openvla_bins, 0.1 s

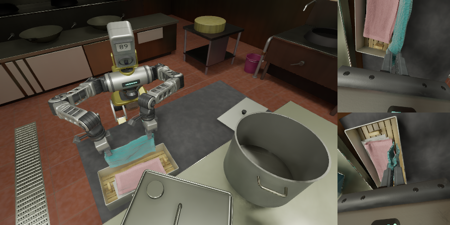R -278 186 795, 13 74 67, -48 -54 69, 4. L -101 118 861, -3 80 60, -47 -54 69, 8. Base. Camera 892, -1 -73 -69

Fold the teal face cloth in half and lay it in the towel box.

128 128 128 128 129 129 0 128 128 128 128 128 128 16 128 128 128
